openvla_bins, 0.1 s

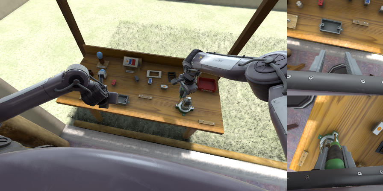R 233 -12 797, 0 54 84, -39 -78 50, 29. L -161 22 660, 4 13 99, 100 8 -5, 44. Base. Head 11 57. Camera 844, 0 -54 -84

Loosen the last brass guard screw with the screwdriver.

128 128 128 128 128 128 0 128 128 128 128 128 128 102 128 128 128 128 128
